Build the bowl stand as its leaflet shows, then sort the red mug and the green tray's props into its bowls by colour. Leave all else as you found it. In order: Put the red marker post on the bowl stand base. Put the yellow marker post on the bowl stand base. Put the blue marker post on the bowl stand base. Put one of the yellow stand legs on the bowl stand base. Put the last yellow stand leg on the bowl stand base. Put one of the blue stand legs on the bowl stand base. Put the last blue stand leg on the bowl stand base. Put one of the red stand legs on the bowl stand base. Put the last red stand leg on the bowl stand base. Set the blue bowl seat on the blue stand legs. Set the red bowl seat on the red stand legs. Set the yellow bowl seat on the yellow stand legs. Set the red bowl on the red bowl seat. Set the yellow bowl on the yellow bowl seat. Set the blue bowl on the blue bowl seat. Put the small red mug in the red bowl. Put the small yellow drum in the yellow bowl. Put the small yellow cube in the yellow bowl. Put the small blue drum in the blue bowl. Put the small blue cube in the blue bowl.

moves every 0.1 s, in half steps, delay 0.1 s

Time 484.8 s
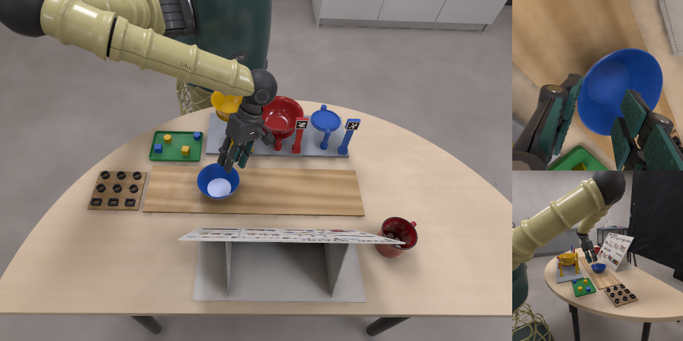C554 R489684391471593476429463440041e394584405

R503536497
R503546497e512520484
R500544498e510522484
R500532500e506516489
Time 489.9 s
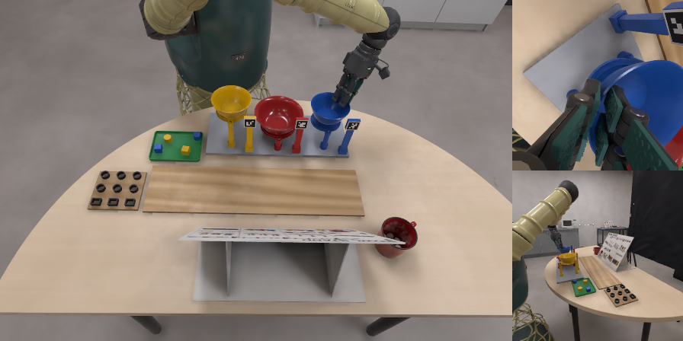C554 R571673445471593476429463440008e482570425

R500510500
R500514502
R500514502
R500510500
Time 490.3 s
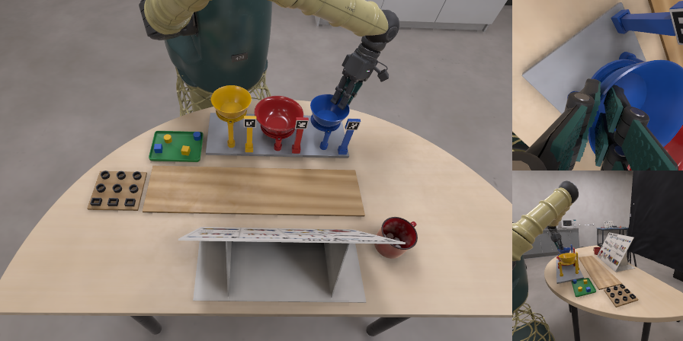C554 R571676445471593476429462440008e483571425

R500506500500500500530
R500504500
hold
hold
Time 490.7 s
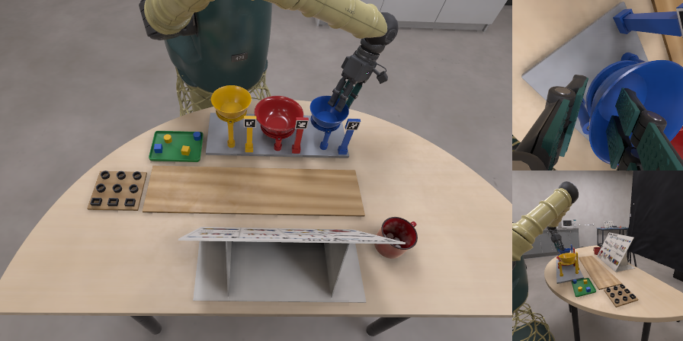C554 R571677445471593476429462440038e484571425

hold
hold
R500472500e489492502
R501442496e481482504
R504422480500496498500e469478502
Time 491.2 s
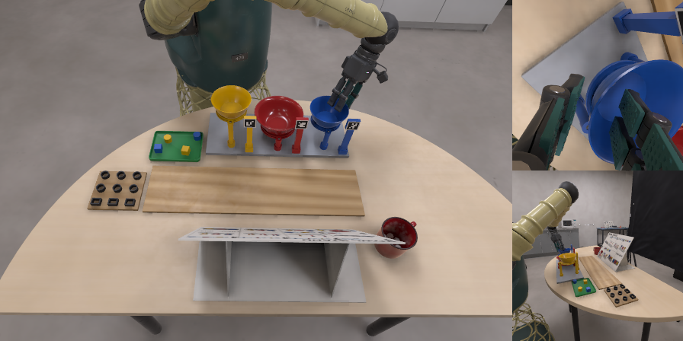C554 R572673445471593476429463440038e482569425

R509420457503492497505e464484494
R516436428505488495500e464500478
R520458408508484493522e468516467
R523480394508484493500e474530460
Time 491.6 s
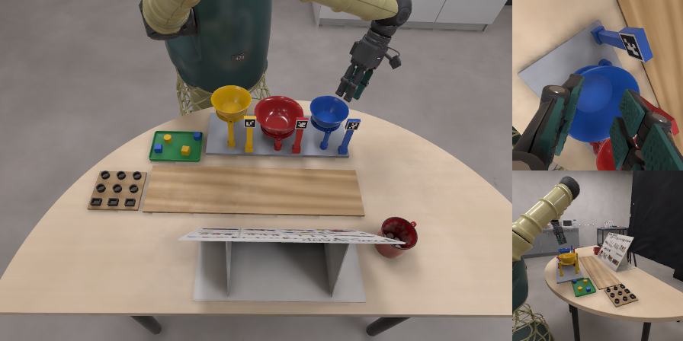C554 R574658433476594477432467434038e474569421

R523494392508482493538e480538459
R525502391506482493500e484544460
R525508395506482491533e488546461
R525514393508482491500e492550461
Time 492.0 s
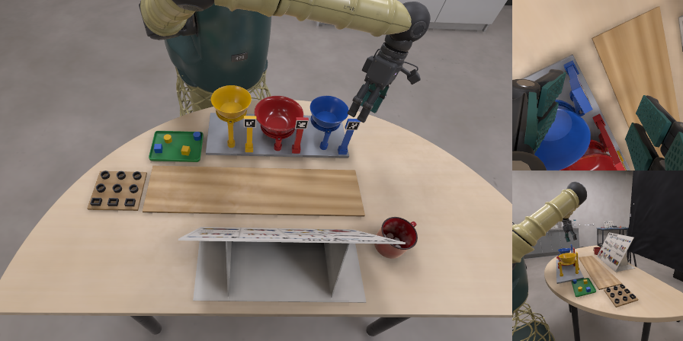C554 R580656410483597481440474424080e470578412

R523518392508482493521e498552463
R525524395508482493500e503556466
R524526397508482493510e508556471
R524530397508482493500e514560474
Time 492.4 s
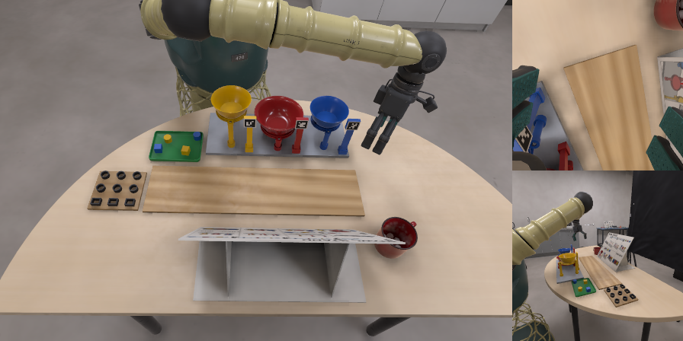C554 R585660387490599486450483415111e471590405

R524532397508482493500e519562478
R524538397508482493500e527564481
R523540401508484493500e536566485
R525544403507484495500e542570493
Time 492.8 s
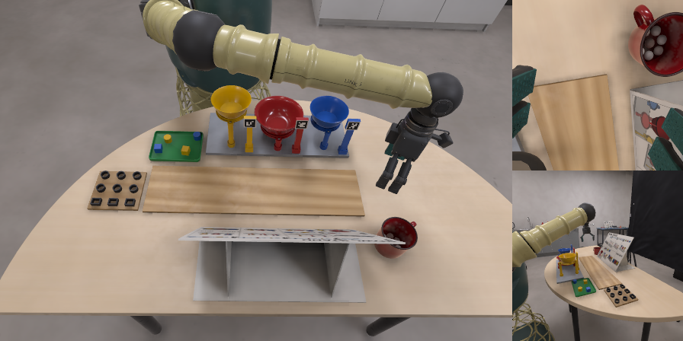C554 R590667365496600493461492408112e477604401

R524550405507484495500e554576497
R522558415507484497500e556576506
R517562428505488497500e557572510
R514554454502492498500
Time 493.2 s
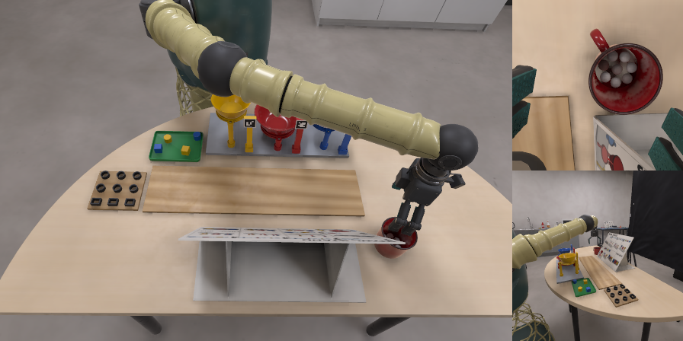C554 R595677345499600500472499404112e490621402

R509542477
R504522491498498500500
hold
R502500500
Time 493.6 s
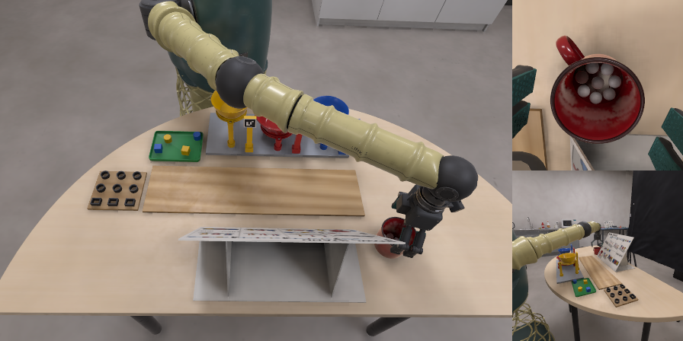C554 R596685340499600501475500403112e494626403

R502500502
R502502502
R502512502498500498500
R505524503
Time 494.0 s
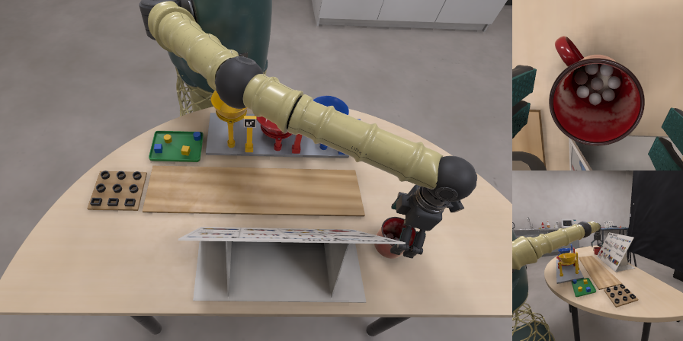C554 R597685340499600500475500403112e493626402

R503530503
R503528503
R502520500
R500510500
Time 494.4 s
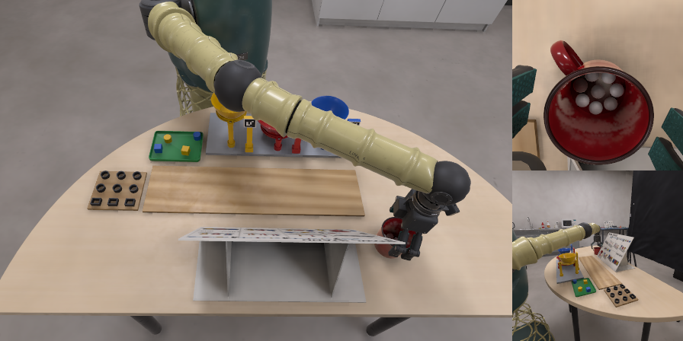C554 R597691341500600500475500403112e493628402

hold
R500500500
R500500500500500500462
hold
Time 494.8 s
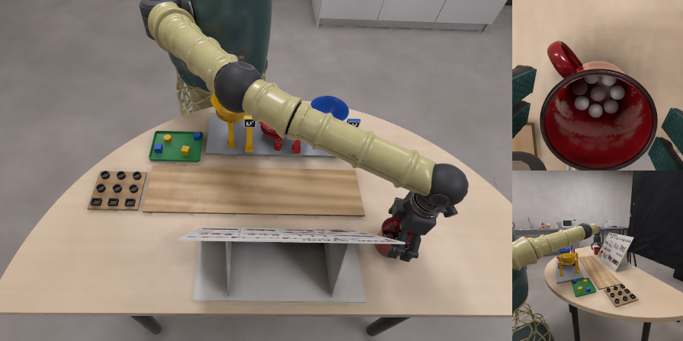C554 R597692341500600500475500403112e493628402

hold
hold
hold
hold
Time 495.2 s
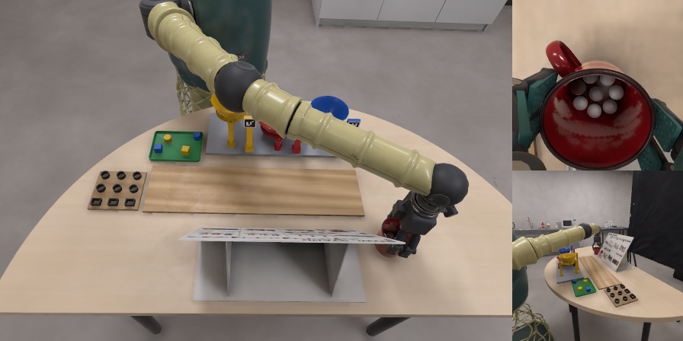C554 R597692341500600500475500403083e493628402

hold
hold
R500488500
R500476500
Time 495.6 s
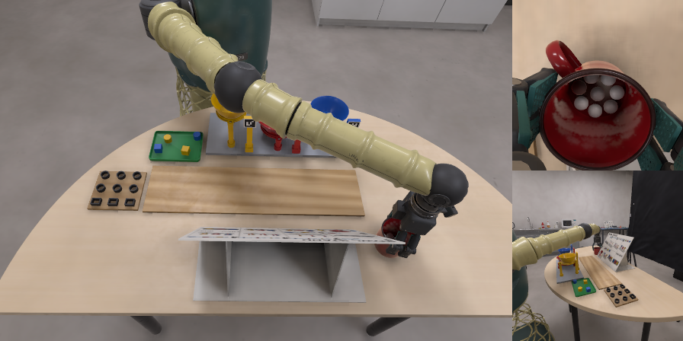C554 R597692341500600500475500403083e493628402

R500464502
R500458502e497486503
R498450500
R498446500
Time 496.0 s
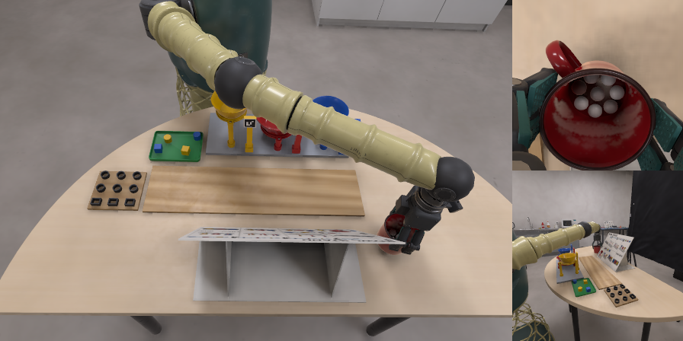C554 R597684341500600500475500403083e493624403

R497440505
R494438511
R486434516
R480430524e463460492
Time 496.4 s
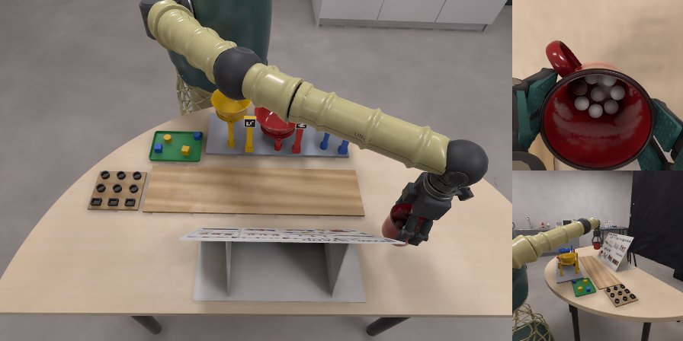C554 R596672342500600499475499403083e491616404

R474428535e449452489
R468432542502502500500e443448490
R462432551
R456434560502502500500
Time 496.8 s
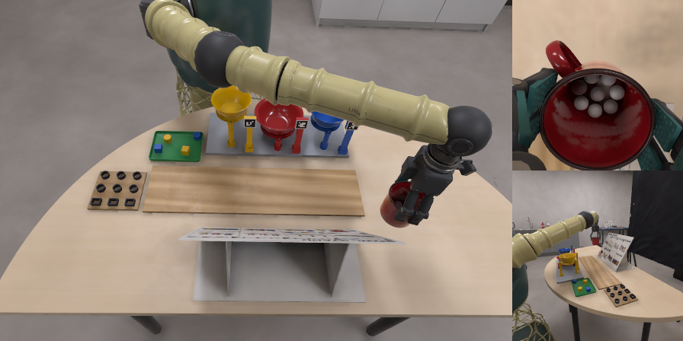C554 R590657350500600499474499403083e478605401

R448436569
R445440574502502500500e417448495
R444448578502502500500e419456495
R442458580502502500500e420456499
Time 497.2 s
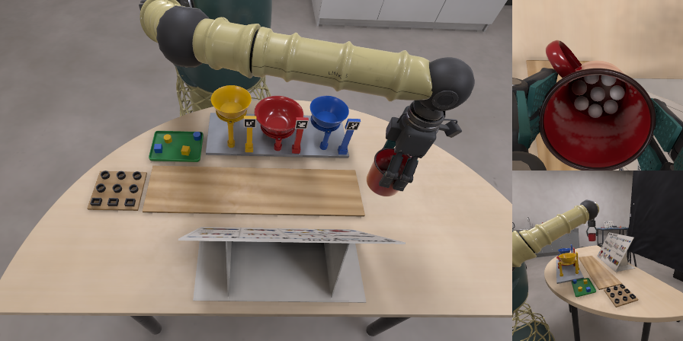C554 R579644365501600499473499404083e460592400

R439462583504502501500e422460502
R439466585e425462504
R439474585502502500500e427466507
R436480587502504502500e429470507
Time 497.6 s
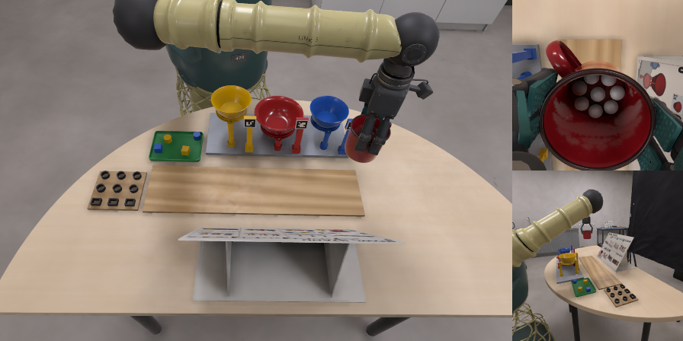C554 R566637382501600499471499404083e443584401

R436486589e430474510
R436492587504502501500e432478510
R436500587502502500500e435482509
R436508587502502500500e439484509
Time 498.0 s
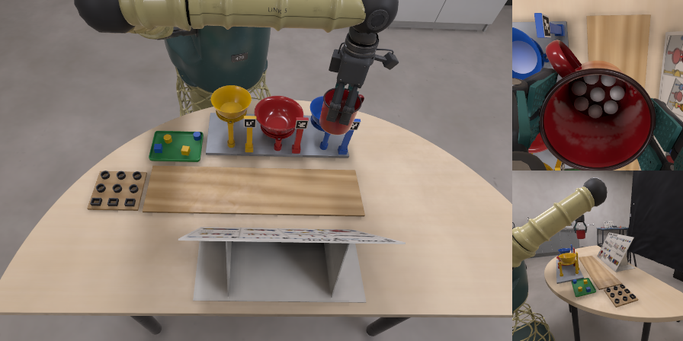C554 R551634401500600499469499405083e428578403

R438518587502502500500e443488510
R439528585503502503500e447494507
R442538580503502503500e454498504
R445550574502502500500e459504501
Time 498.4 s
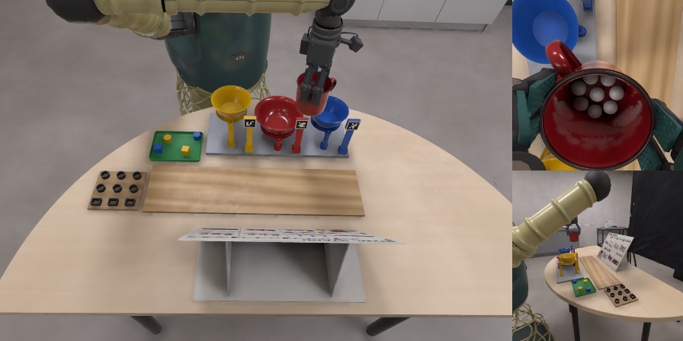C554 R538639419500600499468499405083e416576405

R451564567502502500500e468510497
R456576560502502500500e477516493
R468586546e490522488
R476590534e499526484
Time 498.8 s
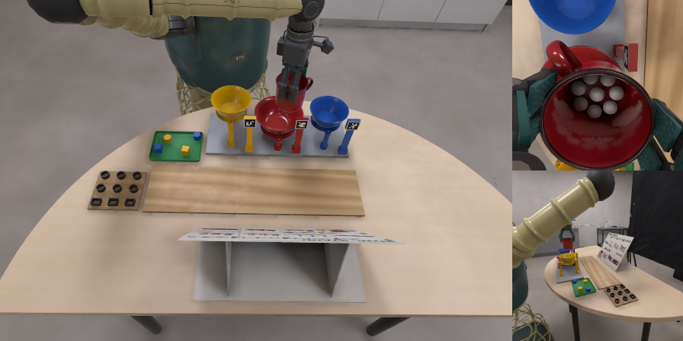C554 R527654433500600499466499406083e411579404

R486580519e508526483
R492568510e511524486
R497550505500502500500e511518488
R500534502
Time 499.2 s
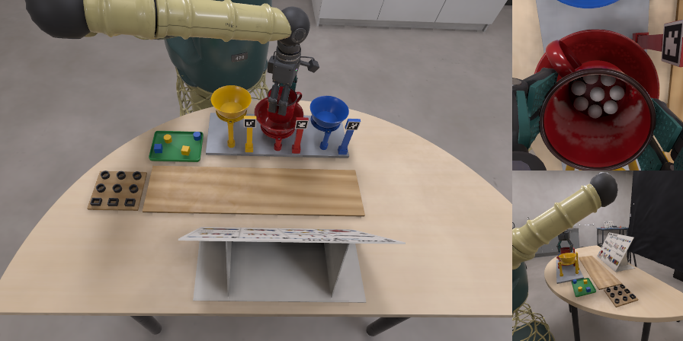C554 R524671437500600500466500406083e413584400

R500516500500500500500
R500504500
hold
hold
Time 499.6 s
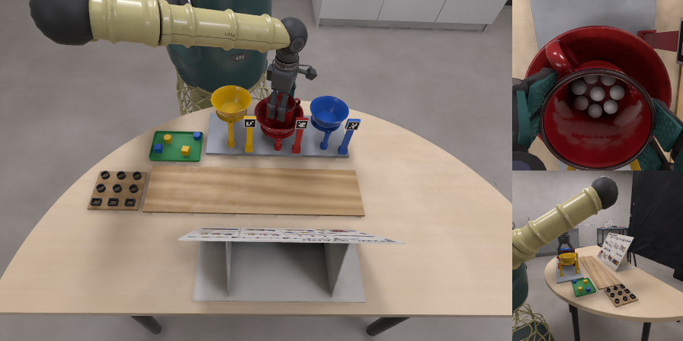C554 R524674437500600500466500406083e413585400

R500504500
R500508500
R500512500
R500514500
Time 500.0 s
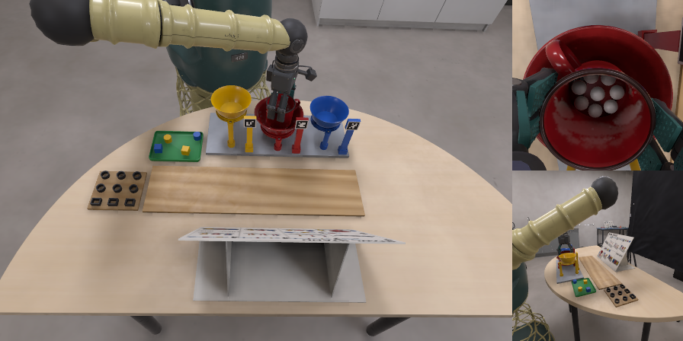C554 R524675437500600500466500406083e414585399

R500510500
R500506500500500500529
R500502502
hold
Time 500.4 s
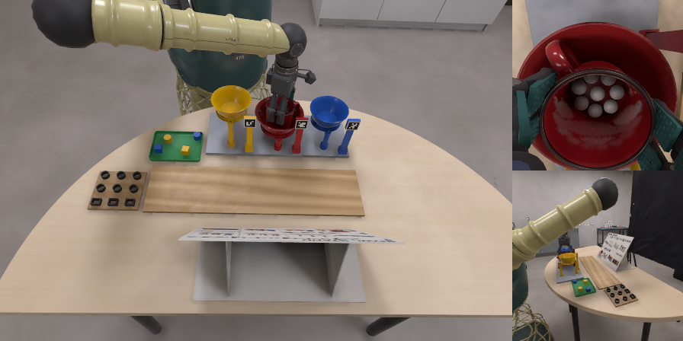C554 R524678437500600500466500406089e414586399

hold
hold
hold
R498472500502502500500e491496504
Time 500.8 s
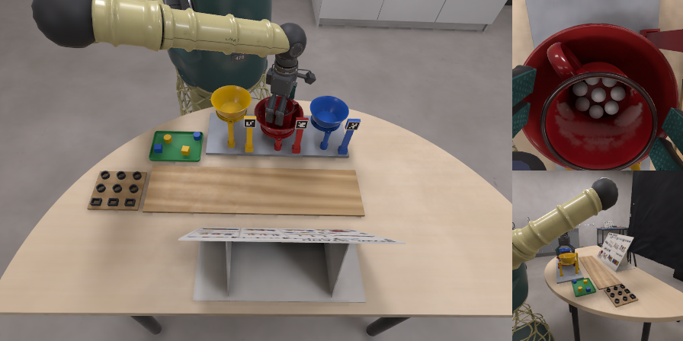C554 R524678437500600500466500406112e414586399

R494444499502504502464e481482512
R476424497502514509500e473470523
R460422497507526516460e465466527
R452434496509530516460e464470527
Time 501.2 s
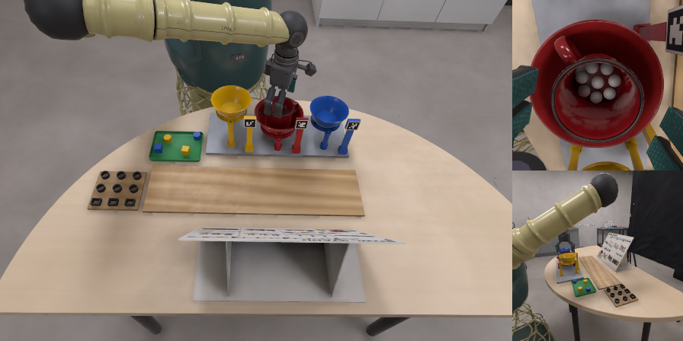C554 R520665436495600502459500409091e408580403

R450452495511532517461e465482519
R454472496511530517500
R462486496509524514500
R478494497504514509500
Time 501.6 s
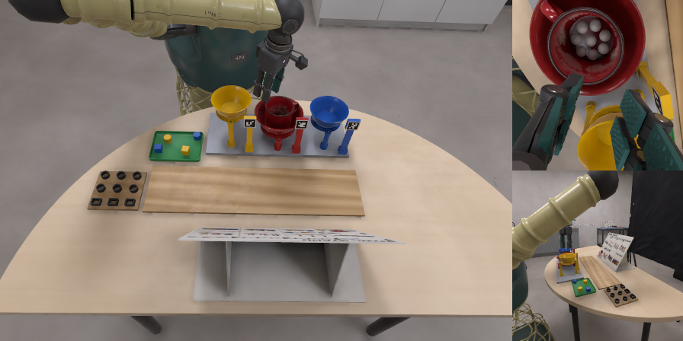C554 R510656435486598511439500421040e400577407

hold
hold
hold
B500500499
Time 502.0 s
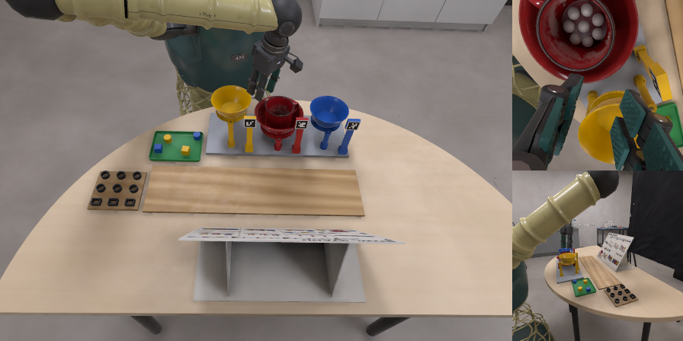C554 R508656435484598513436499423040e400577407

B500500491
B500500476
R498500502 B500500460
R496500501 B500500446
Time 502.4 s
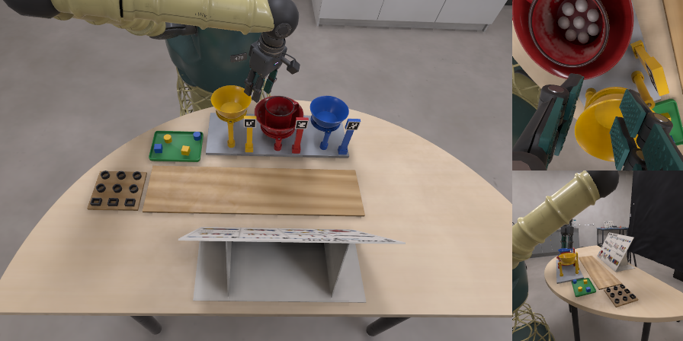C554 R503656433484598514433499426040e391577412

B500500437
B500500434
B500500435
B500500441
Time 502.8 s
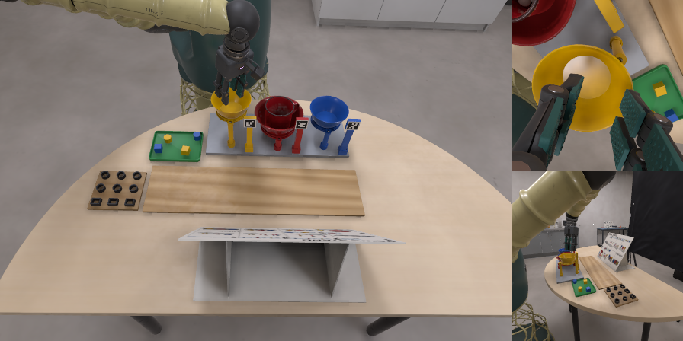C554 R480656430487598516420499440040e366577431

B500500452
B500500467
B500500483
R504500499
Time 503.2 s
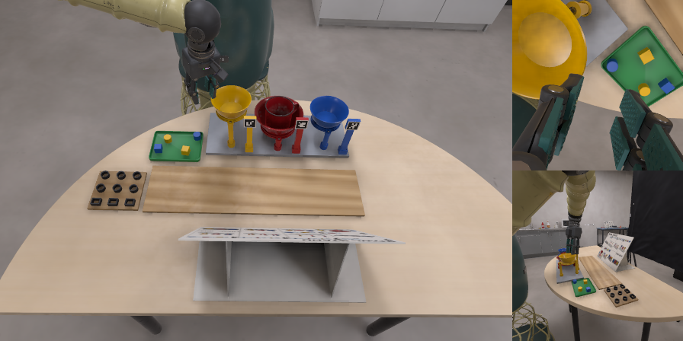C554 R465656430489598518413500451040e354577443

hold
hold
hold
R485514501502504500500
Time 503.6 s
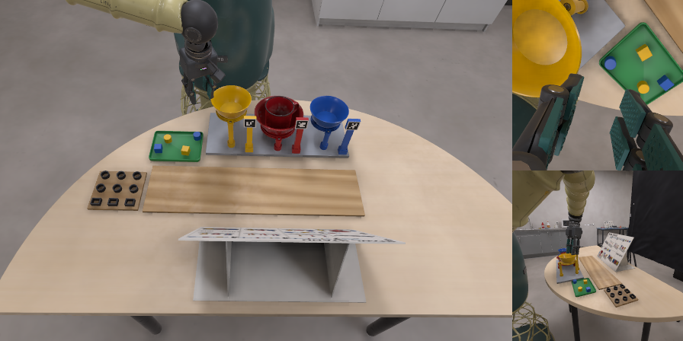C554 R465656430489598518413499451040e354577443

R469532500505510503500
R451550500509516504500
R441562500511518504500e454542503
R437568499511520504500e450550504
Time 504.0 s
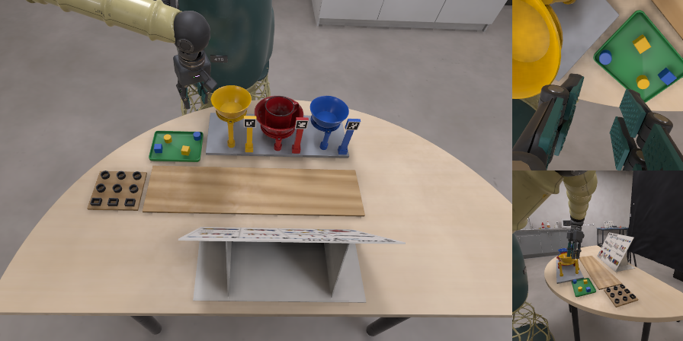C554 R457664430489597524409500459040e347583443

R437570499511520504500e452548506
R438570501511520504500e453546508
R438570501511520504500e453546510
R443566500509518504500e459544512
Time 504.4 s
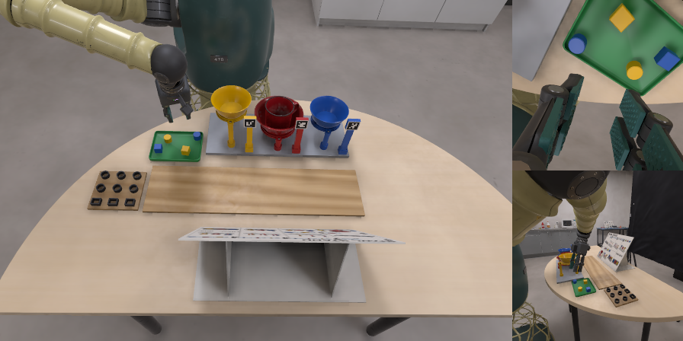C554 R444679430490594534404500473040e336594445

R453558500508514502500e465540511
R469546500506510501500e478530506
R484532499e490518500
R494516499502502502500
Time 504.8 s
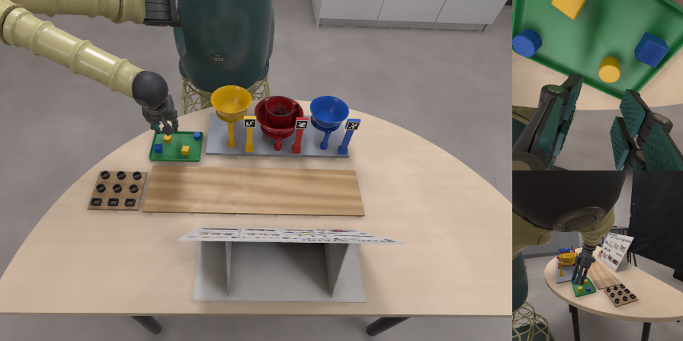C554 R435691429493591540402500482040e331600446

hold
R500500502500500500500
hold
R502502500
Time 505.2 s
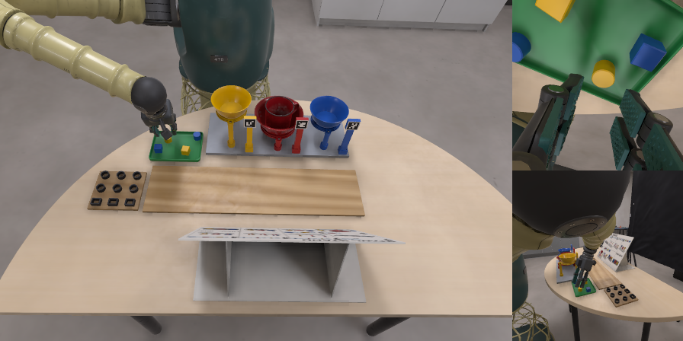C554 R434692429493591541401500483040e331601446

R502510498
R502520498
R502526498498498500500
R502524500
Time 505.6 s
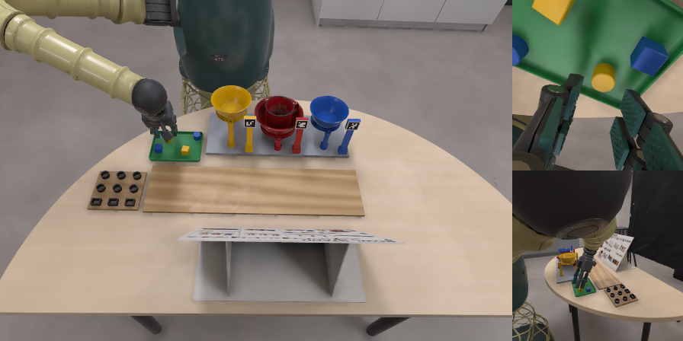C554 R434695429493591540402500483040e332602445

R502516500
R500508500
R500504500
hold
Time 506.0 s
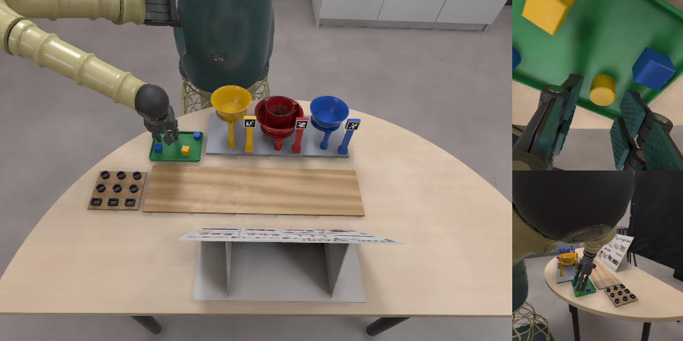C554 R434699429493591540402500482040e332602444

hold
R502498500500500500460
hold
R500500500
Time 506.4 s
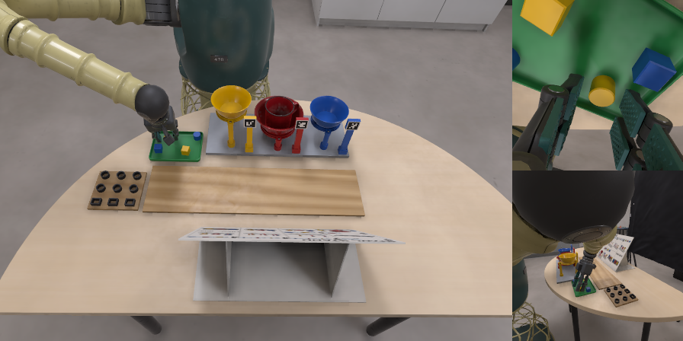C554 R435699429493591540402500482026e332602444

hold
hold
hold
R502474500e494496507
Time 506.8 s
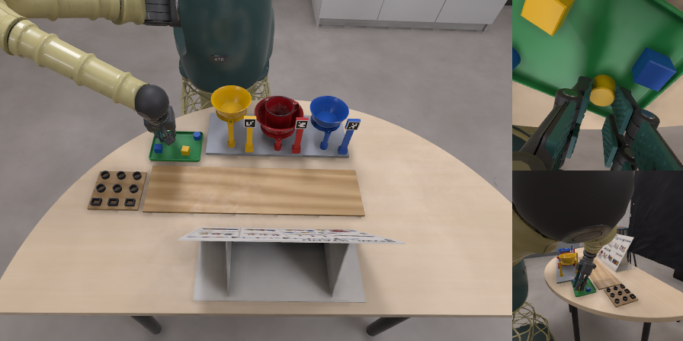C554 R434699429493591540402500482022e332602444

R502444500e492484517
R508416502e497466522
R516400503e506456522
R528394502502500500500e517450514
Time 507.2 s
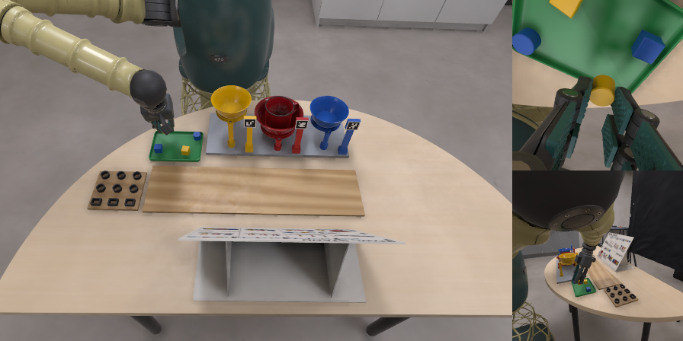C554 R436682429493592539402500482022e331596449

R540398504e530450504
R556408506e544448493
R570416507e556450485
R585430506e569452476
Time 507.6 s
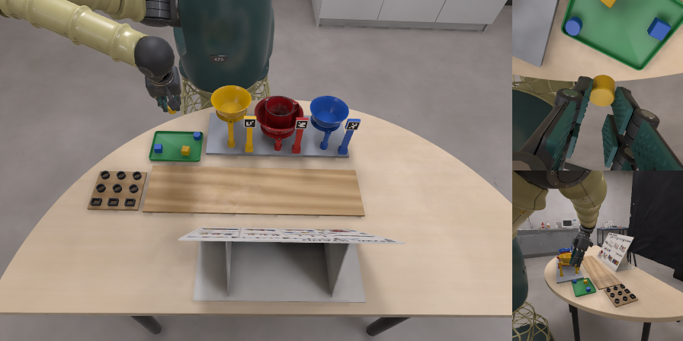C554 R447662430493592540402500482022e340585448

R594446508e579456468
R603464508e588460462
R609480509e593468459
R610504509e596480455
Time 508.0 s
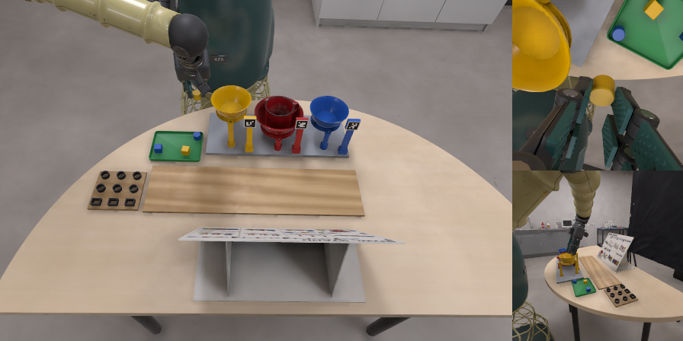C554 R468653432492591540402499482022e359576440

R605528508e594494453
R578556507500502498500e575510455
R550572505e552522460
R524566501e529524471
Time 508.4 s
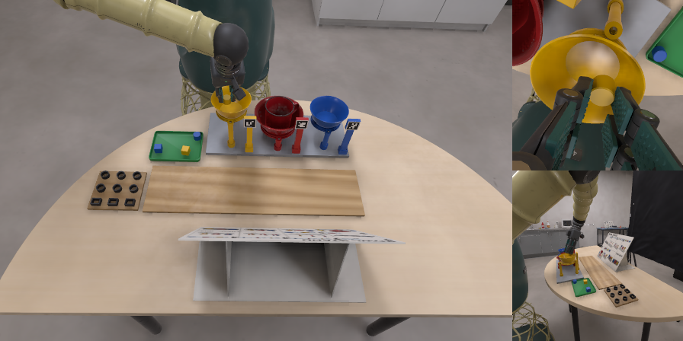C554 R486663434492591540402499482022e375577431

R508550500e512520482
R502528502
hold
hold
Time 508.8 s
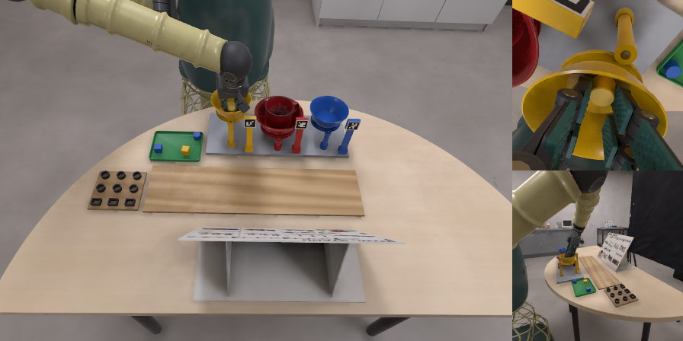C554 R487670434493591540402500483022e377579429

hold
R498500500500500500514
R498500500500500500508
hold
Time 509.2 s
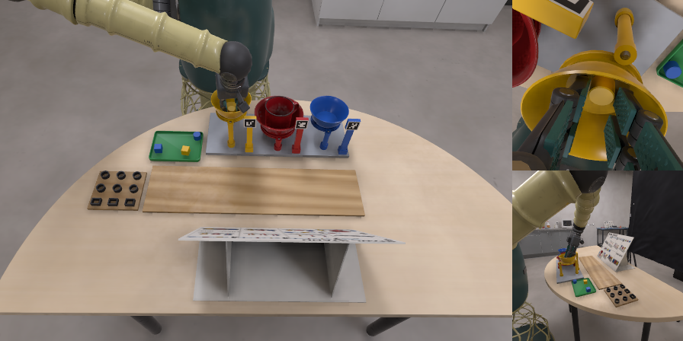C554 R486670434493591540402500483031e377579429

hold
hold
hold
R500476498
R495452497496502501500e487478522
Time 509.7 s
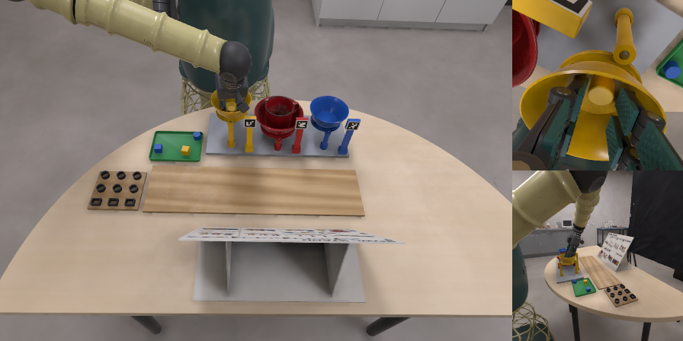C554 R486668434493591540402500483031e376578429

R480436490486506499500e465464541
R463436482476510497503e446456560
R454450478470512496500e441456565
R452468475468512497504e443464564
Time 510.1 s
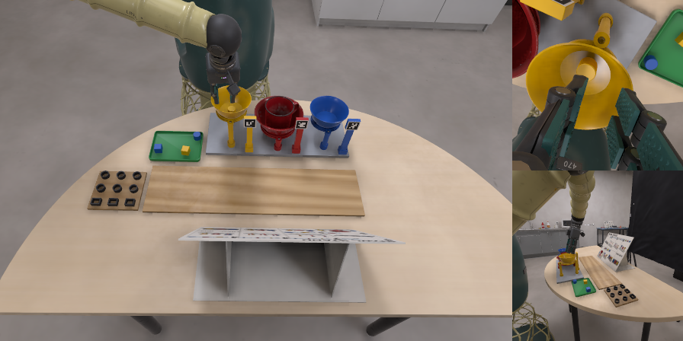C554 R479656430497597526401500489033e366570441

R454484474467512499500e451472557
R452494475467512499500
R450504475467512499500
R451512473467514501500
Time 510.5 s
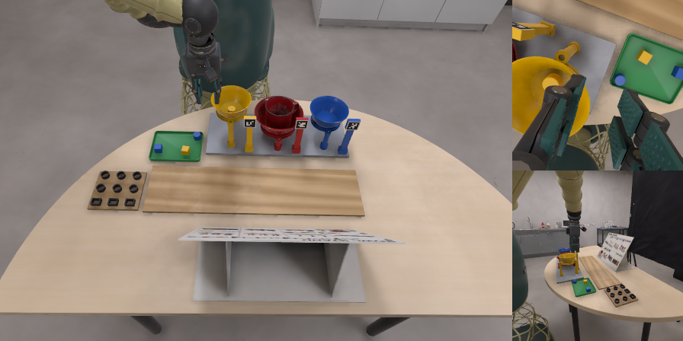C554 R469654424500600502400500499036e356565453

R453522473467514501500e468486542
R453534473467512503503e474490533
R451552473467512503500e484492525
R454568476469512503500e495494513
